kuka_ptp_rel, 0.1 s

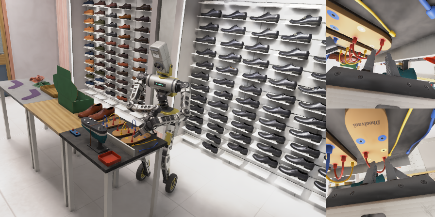R joints 42 -3 -74 93 -6 -106 82, 447 53 88, 68 -18 -71, 24 97 -2, 23. L joints 57 24 -57 62 95 -68 -64, 561 61 88, 5 -70 -72, 100 9 -1, 27. Torso joints 435. Base. Camera 1949 913 944, -85 -39 -36, -45 89 10

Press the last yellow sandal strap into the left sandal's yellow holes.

R: PTP_REL {A1 -0.37, A2 -1.45, A3 -1.58, A4 -0.80, A5 0.16, A6 1.38, A7 -0.18}
L: PTP_REL {A1 -0.06, A2 -0.03, A3 0.00, A4 -0.08, A5 0.00, A6 0.04, A7 -0.10}
